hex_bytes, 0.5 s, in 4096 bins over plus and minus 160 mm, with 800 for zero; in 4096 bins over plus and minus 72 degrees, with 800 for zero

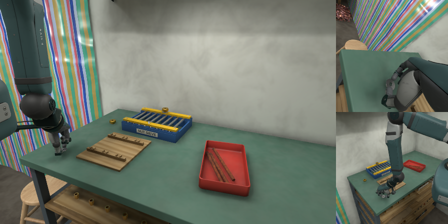R -363 383 621, 3 100 1, -12 0 99, 12, tips 17 27 107, 18 65 108, 6 44 66. Base. Camera 393, 0 36 93, 100 0 0

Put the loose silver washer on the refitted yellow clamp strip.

7D380C55B8057FE806FFF8008008008008008008008077EC800800800
